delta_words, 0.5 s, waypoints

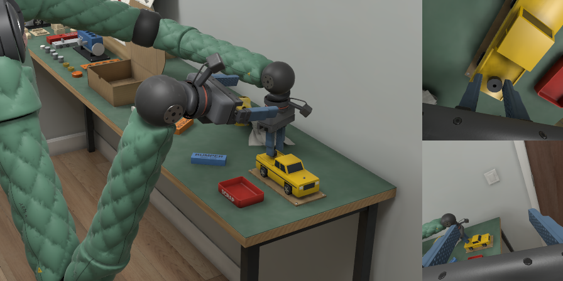R 76 493 1229, 77 20 61, 57 21 -79, 110. L 177 856 1742, 0 100 0, -66 0 -75, 33. Base. Camera 935, 0 43 90, 100 0 0

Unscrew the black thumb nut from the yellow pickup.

R right 0 tipaway 0 L right 1 cw 9 B500500500
